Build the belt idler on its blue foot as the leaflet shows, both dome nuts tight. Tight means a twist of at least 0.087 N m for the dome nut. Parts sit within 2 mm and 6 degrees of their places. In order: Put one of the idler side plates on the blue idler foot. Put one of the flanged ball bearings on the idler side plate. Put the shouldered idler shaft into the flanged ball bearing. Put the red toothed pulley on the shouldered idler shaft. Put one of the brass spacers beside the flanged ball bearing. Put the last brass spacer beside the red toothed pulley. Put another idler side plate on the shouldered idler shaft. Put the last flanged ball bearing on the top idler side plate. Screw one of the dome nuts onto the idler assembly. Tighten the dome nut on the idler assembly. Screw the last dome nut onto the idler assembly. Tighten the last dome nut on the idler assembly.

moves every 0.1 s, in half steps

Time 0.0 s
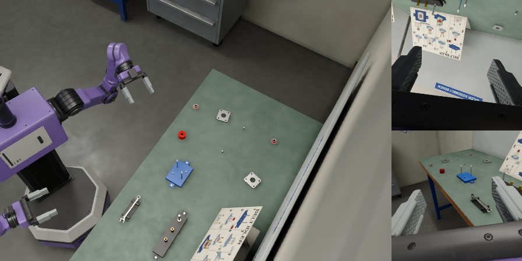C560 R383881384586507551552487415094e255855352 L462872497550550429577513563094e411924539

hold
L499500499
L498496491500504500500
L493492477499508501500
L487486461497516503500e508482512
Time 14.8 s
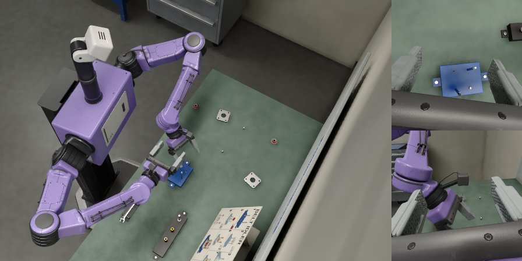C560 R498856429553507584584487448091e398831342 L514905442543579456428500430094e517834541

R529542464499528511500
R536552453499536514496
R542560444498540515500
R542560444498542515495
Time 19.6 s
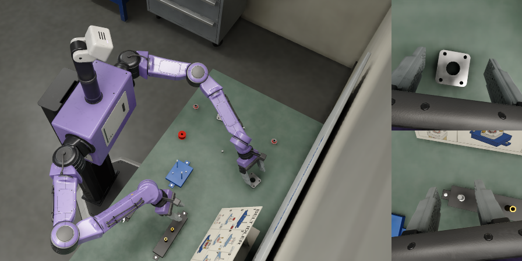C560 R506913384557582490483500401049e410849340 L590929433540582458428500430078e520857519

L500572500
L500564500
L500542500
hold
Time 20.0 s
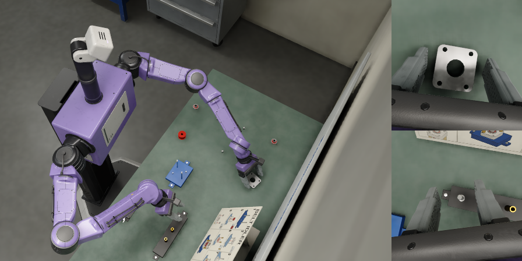C560 R506913384557582490483500401049e410849340 L590941432539582459428500431078e519864516

hold
hold
L499500501500500500460
L500500500500500500460
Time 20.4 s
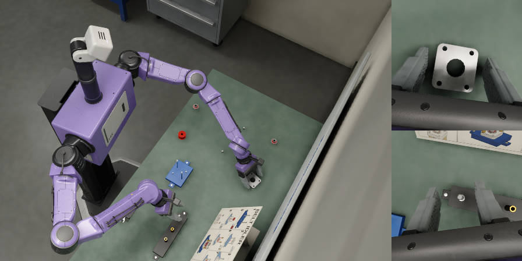C560 R506913384557582490483500401049e410849340 L590941432540582458428500430064e519864515

L500500500500500500460
L500500500500500500490
L500500500500500500490
L500500500500500500490
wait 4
L487474501
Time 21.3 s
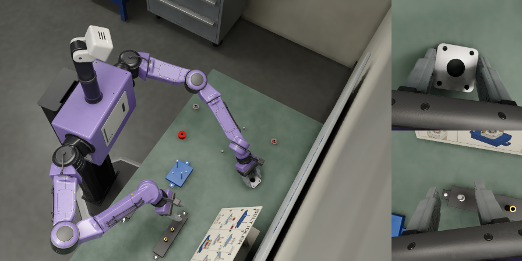C560 R506913384557582490483500401049e410849340 L590941432540582459428500430057e519864515

L472450501500498500500
L440434505500494500500
L410440507500492500500e509438559
L389446510500492500500
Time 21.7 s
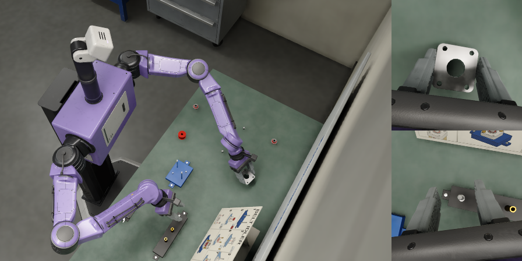C560 R506913384557582490483500401049e410849340 L579931433542582460431500428057e521855523

L383448510501492501500
L383450507501490501500
L383452507501490501500
L381456507500490500500
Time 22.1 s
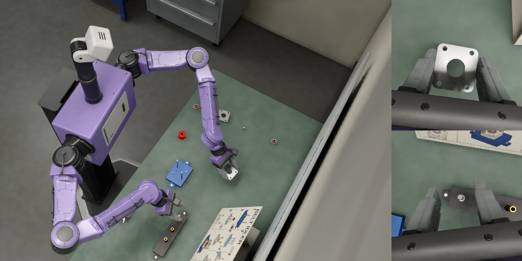C560 R506913384557582490483500401049e410849340 L558922435544582462435500424057e520846531

L379458508500490500500
L378464509501490501500
L378468509501490501500
L376474508501490501500
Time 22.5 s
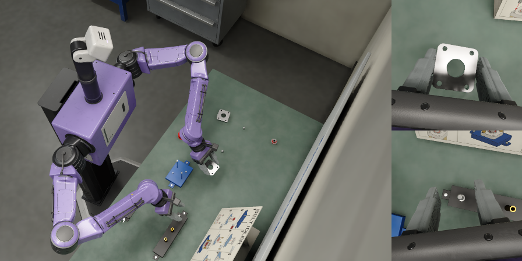C560 R506913384557582490483500401049e410849340 L537916437546582465439500420057e519840533

L376478508500490500500
L375482506500490500500
L375484509500490500500
L373486508500490500500
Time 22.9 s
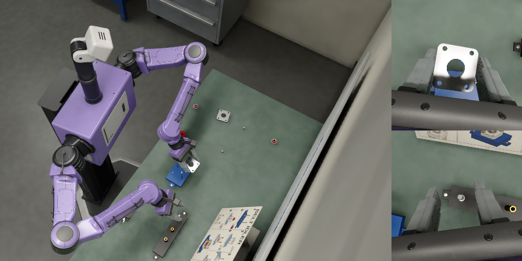C560 R506913384557582490483500401049e410849340 L515913438548582468444500417057e519835528

L378488509500490500500
L402504507500492500500
L430522506501494501500
L463524503
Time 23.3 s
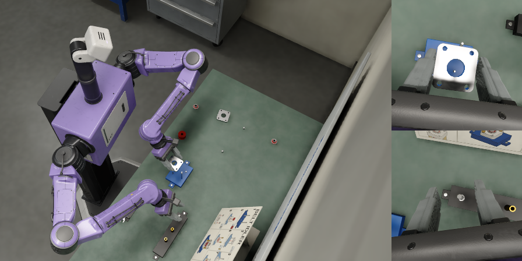C560 R506913384557582490483500401049e410849340 L499914440549582470448500414057e518833517

L483514502
L496502501500500500500
hold
hold
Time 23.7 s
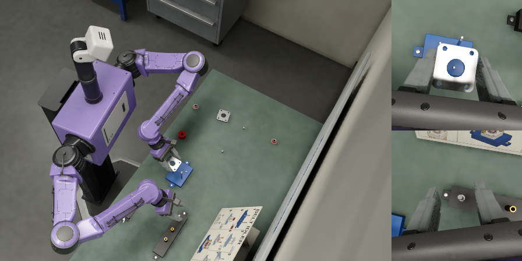C560 R506913384557582490483500401049e410849340 L498915440549582470449500414057e518834515

L516504500
L531508499
L544512498
L541510498
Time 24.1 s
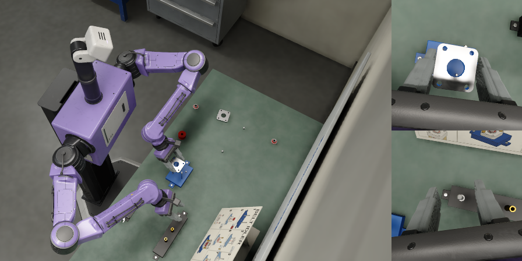C560 R506913384557582490483500401049e410849340 L503917439549582470449500414057e518835518

L527508500
hold
L501504499
L499506499
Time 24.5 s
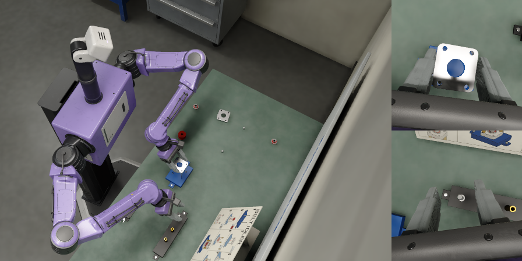C560 R506913384557582490483500401049e410849340 L505918439549582470448500414057e519836519

L500510500
L500510500
hold
hold
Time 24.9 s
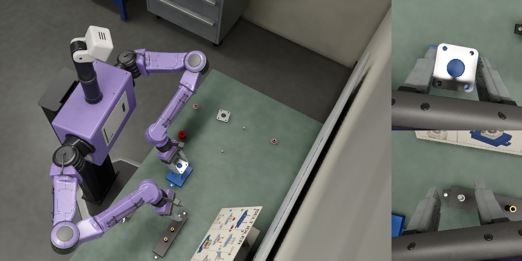C560 R506913384557582490483500401049e410849340 L505920439549582470449500414057e519837519

hold
L499520501
L499540501
L499562501
L500568500
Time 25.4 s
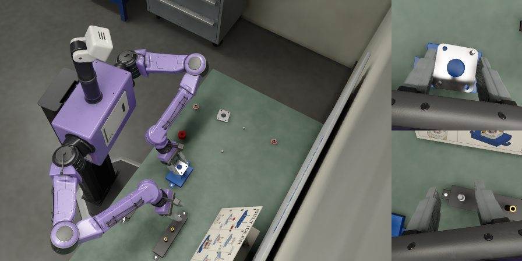C560 R506913384557582490483500401049e410849340 L505925439549582470449500414057e519840517

L500562500
L500550500
L499538501
L499528501
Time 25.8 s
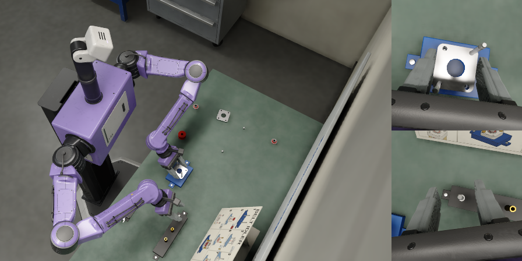C560 R506913384557582490483500401049e410849340 L505935439549582470449500414057e519846514

L499516501
L500506500
hold
hold
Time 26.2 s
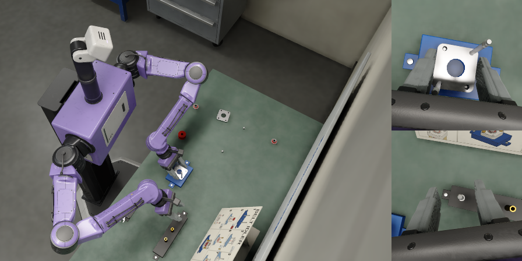C560 R506913384557582490483500401049e410849340 L505937439550581470449500414057e519848514

L500502500501500501511
hold
hold
L500500500
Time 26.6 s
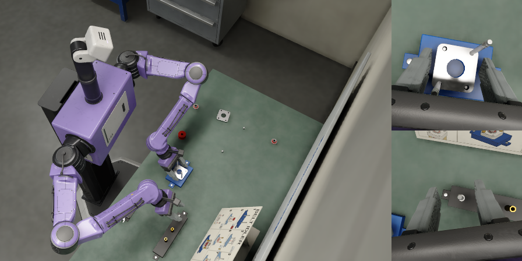C560 R506913384557582490483500401049e410849340 L505937439549582470449500414068e520848514

L500486500
L500462500
L500436500
L499422501
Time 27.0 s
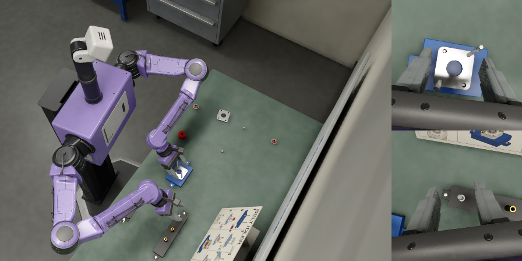C560 R506913384557582490483500401049e410849340 L505930439549582470448500414068e520844515

L501412501
L508410503
L533424513501498499497
L571456528501496499500
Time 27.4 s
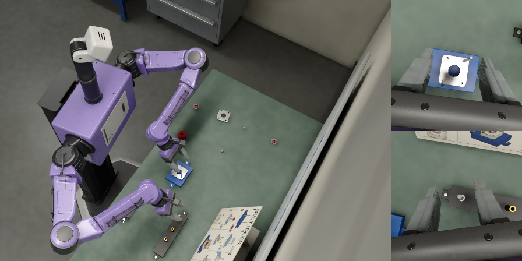C560 R506913384557582490483500401049e410849340 L508916440549582471449500414065e519836521

L604486542500494500500
L620504549500494500500
L624508550500494500500
L622508550500494500500
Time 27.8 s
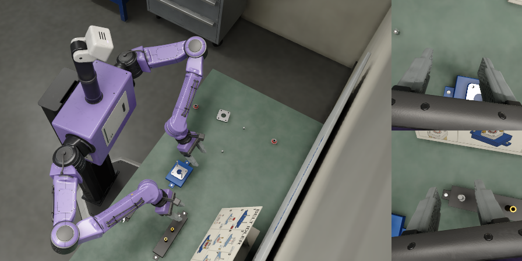C560 R506913384557582490483500401049e410849340 L529916449550582473452500412065e518836537

L620508549500494500496
L620508549500492500500
L623508549
L623508549499494499500
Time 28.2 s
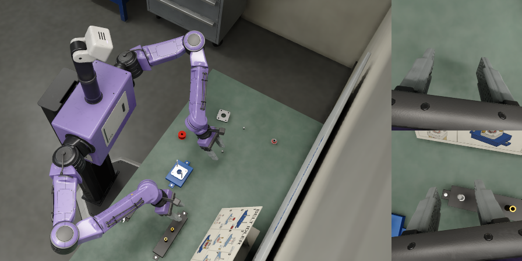C560 R506913384557582490483500401049e410849340 L551917457551582474455500411061e516839547

L622510550499494499497
L620510551499492499500
L622508550
L622506550501494499500
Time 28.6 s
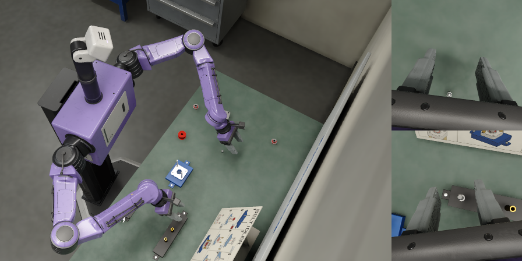C560 R506913384557582490483500401049e410849340 L572919466552582476459500409058e515842551

L620508549501494499496
L620508549500492500500
L622508547
L622508547499494499500
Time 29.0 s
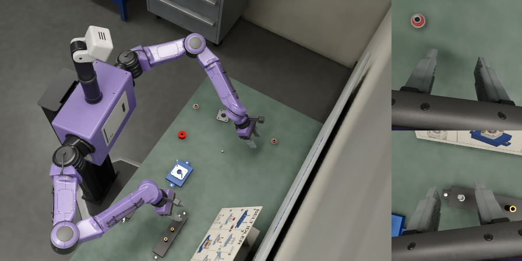C560 R506913384557582490483500401049e410849340 L594920475553582478462500407054e517845549

L622508547499494499497
L620508549501494499500
L607514542500494500500
L582526532
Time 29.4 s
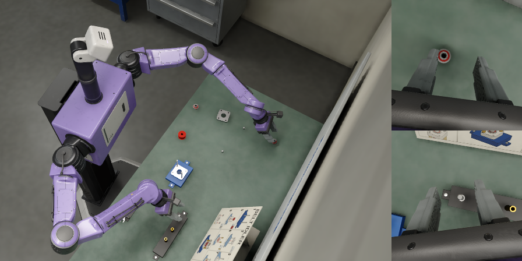C560 R506913384557582490483500401049e410849340 L615923483553582480466500406051e519851540

L551530519499496499500
L525520507
hold
hold
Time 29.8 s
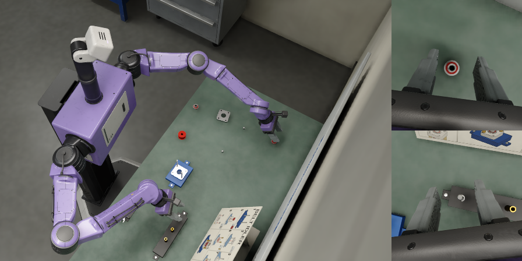C560 R506913384557582490483500401049e410849340 L620926485554582481467500406051e520856535

hold
L499500499
hold
L500506500500500500481
L501528501
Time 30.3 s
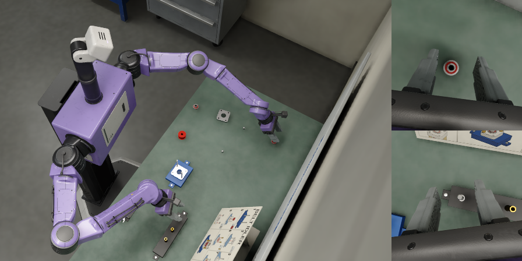C560 R506913384557582490483500401049e410849340 L620926484554582481467500406051e520856535

L504554502500500500479
L504570502
L504564502
L501542501
